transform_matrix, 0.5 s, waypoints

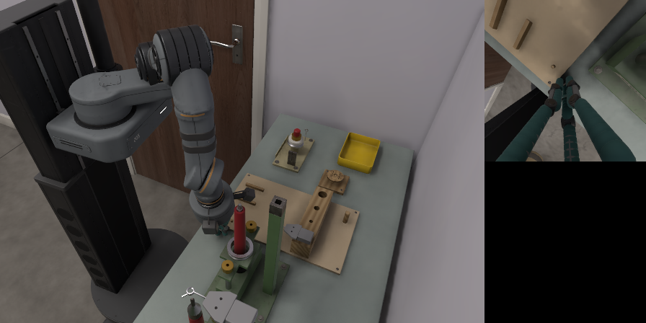R 392 -52 8, -2 25 -97, 98 -21 -7, 8. Base. Camera 654 -574 805, -26 68 -68, 93 36 0
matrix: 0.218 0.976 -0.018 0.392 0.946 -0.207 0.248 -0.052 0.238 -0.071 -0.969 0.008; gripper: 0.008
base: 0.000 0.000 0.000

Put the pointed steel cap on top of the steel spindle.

matrix: -0.111 0.933 0.343 0.416 0.883 -0.066 0.464 -0.074 0.455 0.354 -0.817 0.162; gripper: 0.007
